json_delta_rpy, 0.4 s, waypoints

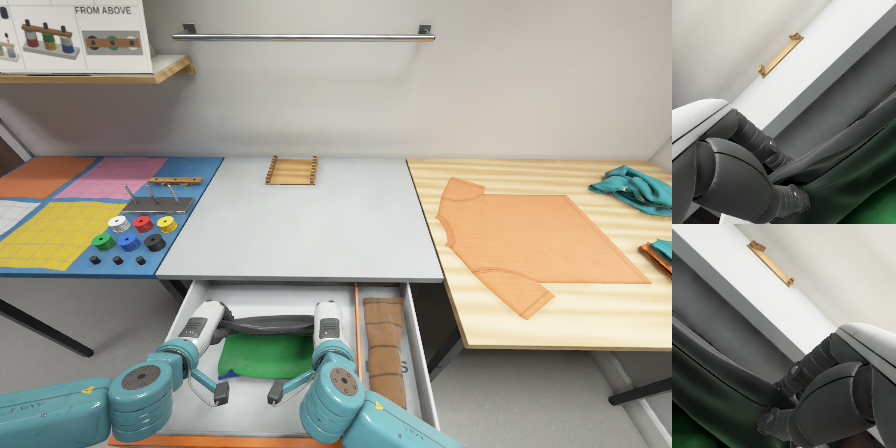R 421 20 741, 34 0 -94, 94 -1 34, 0, tips 16 38 125, 23 51 126, 5 51 126. L 422 237 742, 34 0 -94, -94 1 -34, 0, tips 15 -38 125, 22 -53 126, 5 -51 127. Base. Head 0 45. Camera 179 0 1293, 71 0 -71, 0 -100 0

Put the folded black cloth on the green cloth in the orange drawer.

{"right": {"position": {"x": -15.9, "y": 0.8, "z": -17.2}, "rotation": {"roll": 0.0, "pitch": 1.8, "yaw": 0.0}, "thumb": {"thumb_x": 1.2, "thumb_y": 19.5, "thumb_z": -7.0}, "index": {"index_x": -3.4, "index_y": -12.8, "index_z": -5.2}, "middle": {"middle_x": -0.3, "middle_y": -6.3, "middle_z": -3.2}}, "left": {"position": {"x": -16.0, "y": 0.0, "z": -17.5}, "rotation": {"roll": 0.0, "pitch": 1.8, "yaw": 0.0}, "thumb": {"thumb_x": 1.9, "thumb_y": -20.6, "thumb_z": -7.7}, "index": {"index_x": -1.5, "index_y": 13.3, "index_z": -5.9}, "middle": {"middle_x": 0.0, "middle_y": 7.4, "middle_z": -3.5}}, "base": {"forward": 0.0, "left": 0.1, "turn_left": 0.0}, "head": {"pan": 0.1, "tilt": 0.0}}
